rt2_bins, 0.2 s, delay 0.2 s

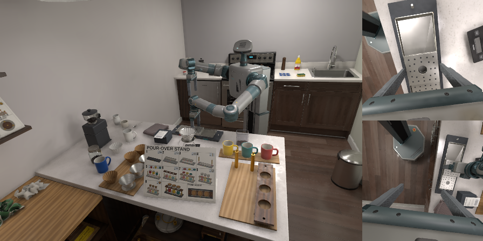R 511 -119 312, 0 0 -100, 75 67 0, 128. L 598 88 57, 0 0 -100, 75 66 0, 117. Base. Camera 1239 1510 923, -30 -84 -45, -92 38 -10

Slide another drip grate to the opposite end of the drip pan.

0 128 128 128 128 128 128 0 128 128 128 128 128 128 21 128 128 128
